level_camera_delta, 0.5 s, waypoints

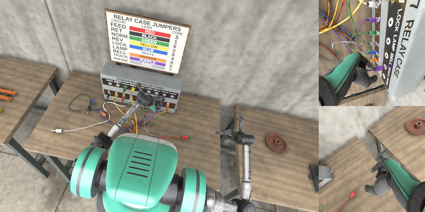R 474 1035 593, -64 68 36, 75 47 46, 28, tips 15 17 125, 15 76 125, 6 43 74, -9 40 66, -21 39 60. L 125 1001 785, 82 26 51, 31 -95 -3, 10, tips 15 -30 124, 15 -65 126, 7 -45 66, -10 -42 58, -22 -41 54. Base. Camera 2055, 8 80 59, 99 -11 0

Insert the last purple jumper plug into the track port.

R500500500500500500501t500500500i500500500m500500500r500500500l500501499 L506495522501500500501t500501501i499500500m500501504r500501504l501501502 B500500500
